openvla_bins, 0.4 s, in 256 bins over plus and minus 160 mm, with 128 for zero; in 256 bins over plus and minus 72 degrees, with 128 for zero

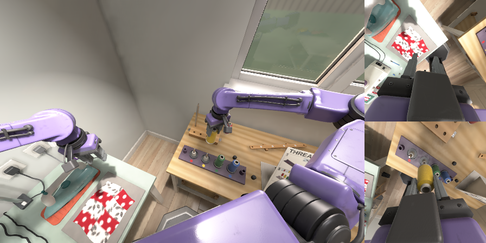R 154 52 605, 0 66 75, 94 -26 23, 41. L -332 143 474, 0 65 76, 97 -17 15, 40. Base. Camera 782, 0 -65 -76

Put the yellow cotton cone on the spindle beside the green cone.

128 136 126 128 134 135 98 128 128 128 128 128 128 108 128 128 128
